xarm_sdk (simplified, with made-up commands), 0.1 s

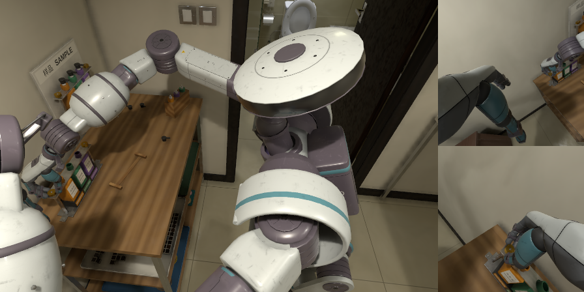R 853 63 972, 0 0 -100, 91 43 0, 21, tips 21 35 154, 34 77 155, 9 75 155. L 608 307 1306, 0 0 -100, -100 0 0, 119, tips 21 14 152, 30 -130 154, 6 -130 154. Base. Camera 157 497 1761, 14 -70 -70, -98 -20 1
right.set_servo_cartesian([852.6, 63.0, 972.1, -179.9, 0.2, 115.2])
right.set_gripper_position(148)
right.move_thumb(20.9, 34.7, 153.7)
right.move_index(33.9, 76.9, 154.7)
right.move_middle(9.1, 74.5, 155.1)
left.set_servo_cartesian([608.0, 307.3, 1306.0, -179.9, -0.1, -89.9])
left.set_gripper_position(850)
left.move_thumb(21.5, 13.7, 151.9)
left.move_index(29.9, -129.6, 153.6)
left.move_middle(5.8, -130.1, 154.5)
base.move(0.0, 0.0, 0.0)

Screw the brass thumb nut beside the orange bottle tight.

right.set_servo_cartesian([851.8, 62.8, 971.8, -179.9, 0.2, 115.2])
right.set_gripper_position(17)
right.move_thumb(23.9, 60.6, 145.7)
right.move_index(31.9, 60.9, 150.7)
right.move_middle(8.1, 64.5, 150.1)
left.set_servo_cartesian([607.6, 307.0, 1306.6, -179.8, -0.1, -89.9])
base.move(-0.2, -0.1, 0.0)
